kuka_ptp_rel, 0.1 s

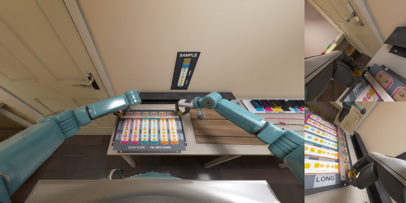R joints 40 44 -55 92 66 -46 -17, 487 -186 72, 3 4 -100, 64 76 5, 18, tips 15 30 124, 24 63 126, 7 62 125. L joints 56 20 -77 82 29 -114 134, 472 205 72, 1 5 -100, -18 -98 -5, 17, tips 16 -31 124, 24 -62 125, 6 -65 125. Torso joints 426. Base. Head 0 50. Camera 111 0 629, 64 0 -77, 0 -100 0

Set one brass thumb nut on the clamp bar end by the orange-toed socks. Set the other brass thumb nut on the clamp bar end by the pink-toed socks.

R: PTP_REL {A1 -0.30, A2 -0.50, A3 -0.20, A4 -0.43, A5 -0.50, A6 0.42, A7 0.05}
R: GRIP(3.1)
L: PTP_REL {A1 -0.01, A2 -0.59, A3 -0.10, A4 -1.78, A5 -0.30, A6 1.12, A7 -0.49}
L: GRIP(2.5)
